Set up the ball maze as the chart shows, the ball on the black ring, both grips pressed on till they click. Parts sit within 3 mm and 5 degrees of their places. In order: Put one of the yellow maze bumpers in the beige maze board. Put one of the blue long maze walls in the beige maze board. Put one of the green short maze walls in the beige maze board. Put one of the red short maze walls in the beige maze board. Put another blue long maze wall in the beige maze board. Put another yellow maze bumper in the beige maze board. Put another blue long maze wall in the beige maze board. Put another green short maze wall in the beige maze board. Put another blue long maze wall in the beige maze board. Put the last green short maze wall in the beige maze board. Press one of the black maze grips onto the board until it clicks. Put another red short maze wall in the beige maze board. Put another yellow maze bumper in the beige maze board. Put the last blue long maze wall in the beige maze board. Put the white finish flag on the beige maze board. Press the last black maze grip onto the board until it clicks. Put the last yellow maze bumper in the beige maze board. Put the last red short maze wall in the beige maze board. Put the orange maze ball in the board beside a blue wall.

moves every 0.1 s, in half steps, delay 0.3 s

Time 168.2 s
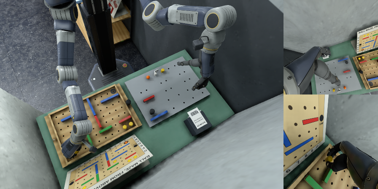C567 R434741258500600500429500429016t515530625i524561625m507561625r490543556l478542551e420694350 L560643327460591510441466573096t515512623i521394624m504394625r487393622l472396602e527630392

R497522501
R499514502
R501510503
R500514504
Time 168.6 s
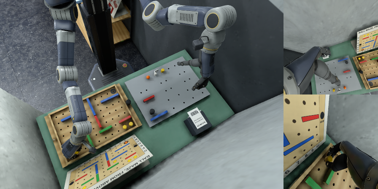C567 R433745257501600500429501430016t516530625i524561625m507561625r490543556l478542551e421694350 L560643327460591510441466573096t515512623i521394624m504394625r487393622l472396602e527630392

R499514506
hold
Rt500514496m499495499
hold
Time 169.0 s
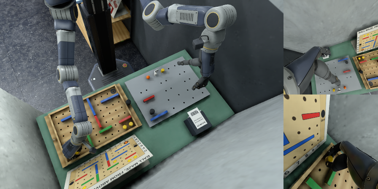C567 R433748258501600500429501430016t516530625i524561625m507561625r490543556l478542551e421694350 L560643327460591510441466573096t515512623i521394624m504394625r487393622l472396602e527630392

hold
hold
hold
hold
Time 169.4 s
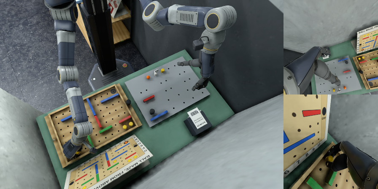C567 R433748257501600500429501430016t515530625i524561625m506561626r490543556l478542551e421695350 L560643327460591510441466573096t515512623i521394624m504394625r487393622l472396602e527630392

hold
R499500502t500507498i499497499m500497499
R499502502t501500500i500499500m500499500
Rt500499500i500502500m500502500
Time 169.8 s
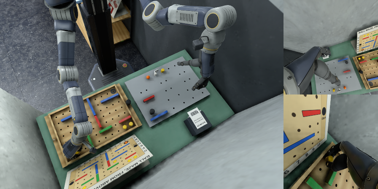C567 R433748257501600500429501430016t515530625i524560625m506561626r490543556l478542551e421695350 L560643327460591510441466573096t515512623i521394624m504394625r487393622l472396602e527630392

R500496504t500498500i500503500m500503500
R500488504t500497500i500504500m500505500
R500480504t500493500i500507500m500508500r500499502l500499501
R505466504500498500500t500496500r501497503l501497503
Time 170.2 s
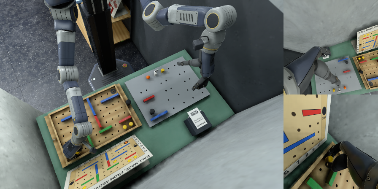C567 R433749257501600500429501430020t515528625i524562625m506563626r490543556l478542551e421695350 L560643327460591510441466573096t515512623i521394624m504394625r487393622l472396602e527630392

R512452508500496500500m500504499r500498506l501498505
R532444517500490500500r500499504
R554444530500482500500r500500503l500500502
R576454540500476500500m500499500r500500502l500501503e506508507
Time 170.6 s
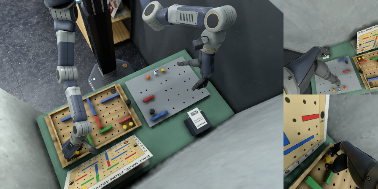C567 R434742258501600500430501429032t515523625i524569625m506570626r490540559l479539554e420695350 L560643327460591510441466573096t515512623i521394624m504394625r487393622l472396602e527630392

R589464546500472500500r500500502e510508507
R594474549502470501500r500500502l500500503e518510509
R597480548502468501500r500500502e523508507
R597488548500468500500r500500502e523506507
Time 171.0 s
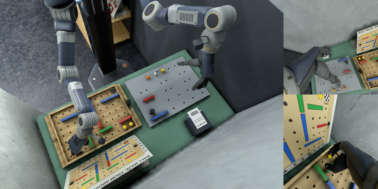C567 R449732265501600499443500418032t515523625i524569625m506570625r490540563l478540557e421697353 L560643327460591510441466573096t515512623i521394624m504394625r487393622l472396602e527630392

R596492550500470500500r500500502
R598494550500470500500l501500501
R599494549500468500500
R597496548500468500500
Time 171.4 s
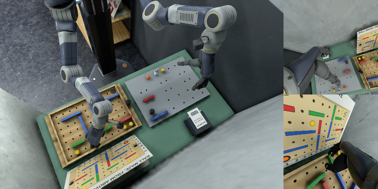C567 R471729275501600500463500407031t515523625i524569625m506570625r490540565l478539559e426699355 L560643327460591510441466573096t515512623i521394624m504394625r487393622l472396602e527630392

R596498550500468500500
R596498550501468498500
R597498548501468498500e536488495
R597498548500470500500e538484494
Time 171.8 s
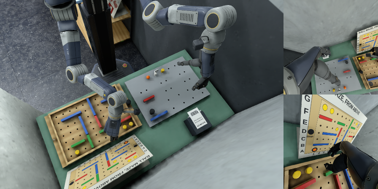C567 R492729286500600500487500401031t515523625i524569625m506570625r490540566l479539560e433700356 L560643327460591510441466573096t515512623i521394624m504394625r487393622l472396602e527630392

R596498550500470500500e545482499
R598498550500468500500e547482502
R596500550500468500500e549480503
R595502547498470499500e550478506
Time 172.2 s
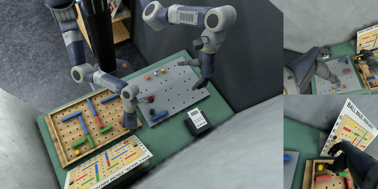C567 R514729296500600500510500401031t515523625i524569625m506570625r490540566l479539560e441697356 L560643327460591510441466573096t515512623i521394624m504394625r487393622l472396602e527630392

R595504547499470497500
R592514548501470498500
R585524545500472500500
R562536533498478499500
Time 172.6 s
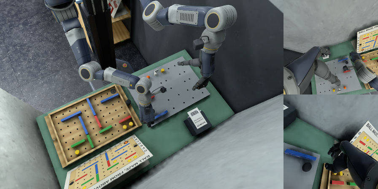C567 R535730306500600500534500406031t515523625i524569625m506570625r490540566l479539560e452693357 L560643327460591510441466573096t515512623i521394624m504394625r487393622l472396602e527630392

R539542521499486497500
R517536510
R503524504
R497514501500500500500
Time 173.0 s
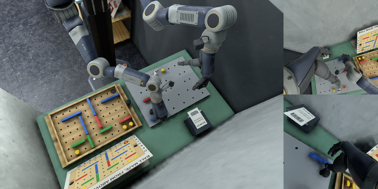C567 R550737313499600500549500413031t515523625i524569625m506570625r490540566l479539560e461690361 L561643327460591510442466573096t515512623i521394624m504394625r487393622l472396602e527630392

hold
hold
hold
R496500503
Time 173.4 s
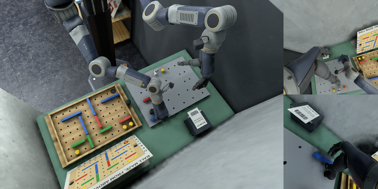C567 R551741314500600500549500413031t515523625i524569625m506570625r490540566l479539560e462690362 L560643327460591510442466573096t515512623i521394624m504394625r487393622l472396602e527630392

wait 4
R497498501
R498500499
hold
hold
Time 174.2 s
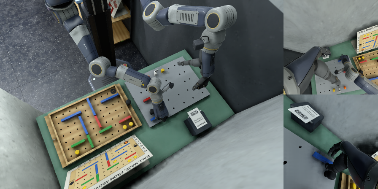C567 R551741314500600500549500413031t515523625i524569625m506570625r490540566l479539560e462690362 L560643327460591510442466573096t515512623i521394624m504394625r487393622l472396602e527630392

hold
R496514503t500507499i500495500m500495500
R496528503
R499530502i500495500m500495500
R499522502498500499500t500504500i500495500m500495500
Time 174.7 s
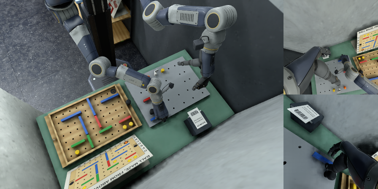C567 R551741313500600500549500413031t515523625i524569625m506569625r490540566l479539560e462690362 L560643327460591510442466573096t515512623i521394624m504394625r487393622l472396602e527630392

R497512501i500495500m500495500
R497506501t500503500i500495500m500495500
Rt499504500i500494500m500495500
Ri500494500m500495500
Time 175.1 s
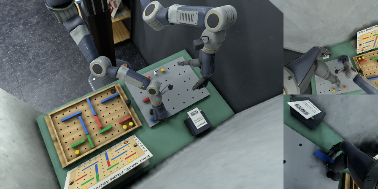C567 R551748314500600500549500413017t515530624i524563626m506563625r490540566l479539560e462691363 L560643327460591510442466573096t515512623i521394624m504394625r487393622l472396602e527630392

Rt499500500i500499500m500499500
Rt501508497i499497498m500497498r500500499l500500499
Rt502515495i498494497m500495496r500500497l500500497
R496494503t502519493i498492496m500492495
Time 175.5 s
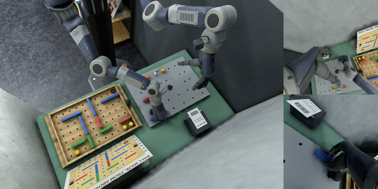C567 R551748313500600500549500413011t515532625i524558626m506558626r490540566l479539560e463691363 L560643327460591510442466573096t515512623i521394624m504394625r487393622l472396602e527630392

R496486503i498491497m500492496r500500497
R497474501t502517494r500500497l501501498
R497462501l501501498
R495448502r500500497l501501498
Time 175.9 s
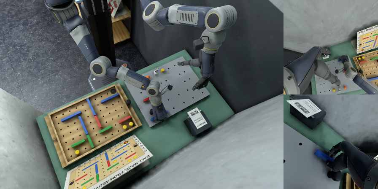C567 R551748314500600500549500413009t515534624i523558625m506558625r490540563l479539557e462691363 L560643327460591510442466573096t515512623i521394624m504394625r487393622l472396602e527630392

R488440503r500500497l500500498e489490481
R468436503
R447438504r500501497l500500498
R423458504
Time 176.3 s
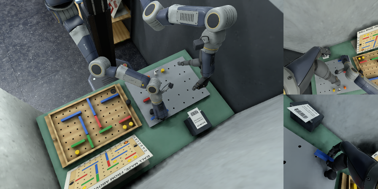C567 R550739314500600500549500413009t515534624i523558625m507558625r490540560l479540555e460690361 L560643327460591510442466573096t515512623i521394624m504394625r487393622l472396602e527630392

R403480503
R394496505r499501499l500501498
R394500505
R394502505e421540518
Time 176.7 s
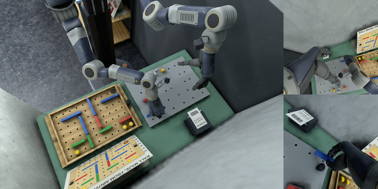C567 R537728314500600499549499413009t515534624i523558625m507558625r490541557l479540553e447697358 L560643327460591510442466573096t515512623i521394624m504394625r487393622l472396602e527630392

R394502505r500501499
R394502505
R394504505
R395508506
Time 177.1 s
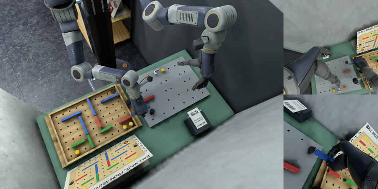C567 R514727315501600499549499413009t515534624i523558625m507558625r490542557l478541551e429707363 L560643327460591510442466573096t515512623i521394624m504394625r487393622l472396602e527630392

R396514504
R401522504
R409530506
R434536504
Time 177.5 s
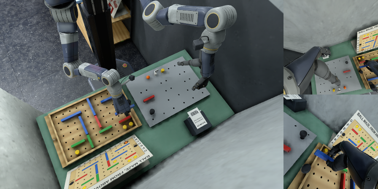C567 R491729315501600499549499413009t515534624i523558625m507558625r490542556l478541551e417715376 L560643327460591510442466573096t515512623i521394624m504394625r487393622l472396602e527630392

R459538503
R481532502
R492522503
R498512504
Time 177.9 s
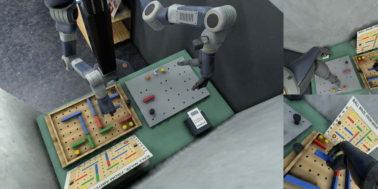C567 R474736316501600500550499413009t515534624i523558625m507558625r490542556l478541551e413721390 L560643327460591510442466573096t515512623i521394624m504394625r487393622l472396602e527630392

R499504502
hold
hold
hold
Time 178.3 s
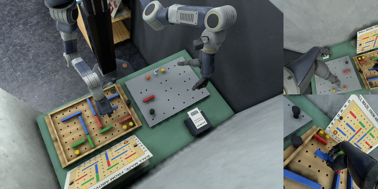C567 R472740316500600500549500413009t515534624i523558625m507558625r490542556l478541551e413722393 L560643327460591510441466573096t515512623i521394624m504394625r487393622l472396602e527630392

hold
R501500503
hold
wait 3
R499514502499498497500
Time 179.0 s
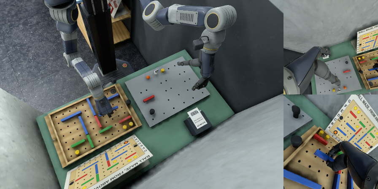C567 R472740316500600500549500413009t515534624i523558625m507558625r490542556l478541551e413721393 L560643327460591510441466573096t515512623i521394624m504394625r487393622l472396602e527630392

R500528504499498493500
R500524504
R499514502
R499514502
R499514502
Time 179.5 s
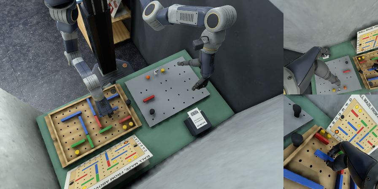C567 R473745316503600499550498414009t515534624i523558625m507558625r490542556l478541551e414722397 L560643327460591510442466573096t515512623i521394624m504394625r487393622l472396602e527630392

R499508502
hold
hold
R499502502t502513496i499493497m499494498r500501500
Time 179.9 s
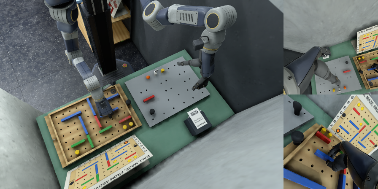C567 R473747316503600499550498414009t515534624i523558625m507558625r490542556l478541551e414723398 L560643327460591510441466573096t515512623i521394624m504394625r487393622l472396602e527630392

R499504502t501504499i500498499m500498499r500501500
Rt500499500i500501500m500501500r500499500
R501498503t500498500i500502500m500502500r500499500
R501490503t500497500i500503500m500503500
R501480503t500496500i500504500m500504500e490496484
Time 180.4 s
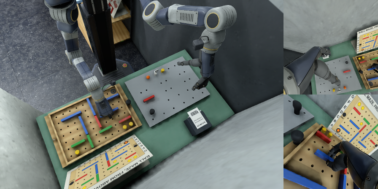C567 R473748316503600499550498414010t516533624i524559625m506558625r490543556l478541551e414723399 L560643327460591510441466573096t515512623i521394624m504394625r487393622l472396602e527630392

R504464506t500488500i500513500m500513500r500500503l500500503
R509450513t500487500i500515500m500515500r500499504l500499503
R528444531r500499507l501498506
R546444548m500506500l500499504
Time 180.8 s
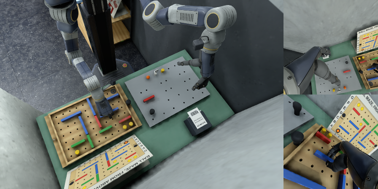C567 R473745316503600499550498413018t516529624i524562625m507562625r490542556l478541551e413722396 L560643327460591510441466573096t515512623i521394624m504394625r487393622l472396602e527630392

R562454565r500499504l500500503
R573466574499500502500r500500502l500500502
R578476579r500500502
R580484580502500501500r500500502e527488457
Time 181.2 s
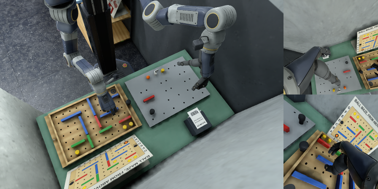C567 R480734324503600499550498413044t515518624i524576625m507576625r490541563l478540557e414721391 L560643327460591510441466573096t515512623i521394624m504394625r487393622l472396602e527630392

R578488579502500501500l500500501e533484454
R577492580e545484457
R579496581e554482461
R579498581l501500501
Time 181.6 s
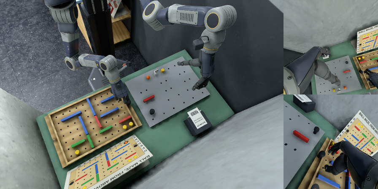C567 R497729340502600499550498413045t516517624i524576625m507577625r490540566l478540558e420719383 L560643327460591510441466573096t515512623i521394624m504394625r487393622l472396602e527630392

R579500581
R577500580502500501500
R577500580
R580502580500500500500
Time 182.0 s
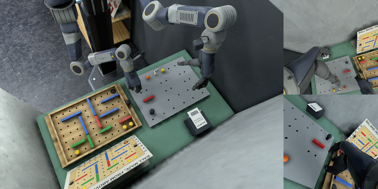C567 R515728358502600499550499413045t516517624i524576625m507577625r490540566l479540559e434715376 L560643327460591510441466573096t515512623i521394624m504394625r487393622l472396602e527630392

R577504580500500500500e586466505
R574502577e583464512
R563504567
R549508552500500500500
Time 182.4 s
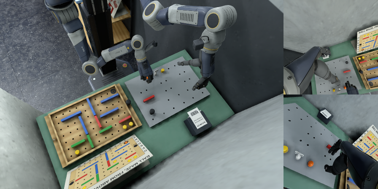C567 R532729375500600500550499413045t516517624i524576625m507577625r490540566l479540560e452708376 L560643327460591510441466573096t515512623i521394624m504394625r487393622l472396602e527630392

R529510533
R514510518
R506508507
R499504502
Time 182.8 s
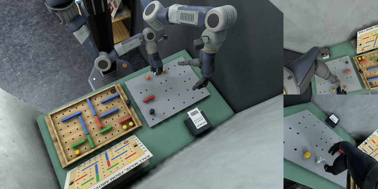C567 R545731388500600499549500413045t516517624i524576625m507577625r490540566l479540560e464703381 L561643327460591510442466573096t515512623i521394624m504394625r487393622l472396602e527630392

hold
R497500501
hold
hold
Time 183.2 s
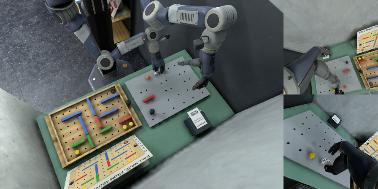C567 R546732390500600500549500413045t516517624i524576625m507577625r490540566l479540560e465704381 L560643327460591510442466573096t515512623i521394624m504394625r487393622l472396602e527630392

hold
R497518501502500501500t499505500i500495500m500495500
R499538502
R499544502i500495500
R499542502t500503500i500495500m500495500
R497538501t500503500i500495500m500495500
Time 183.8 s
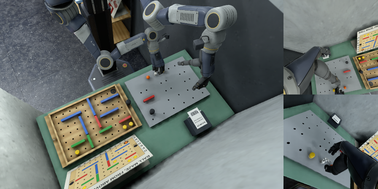C567 R546735389499600500549501413040t515519624i524574625m507574625r490540566l479540560e463705382 L561643327460591510442466573096t515512623i521394624m504394625r487393622l472396602e527630392

R497532501i500495500
R500524500t500503500i500495500m500495500
R497518501t500503500i500495500m500495500
R497510501t500503500i500495500m500495500
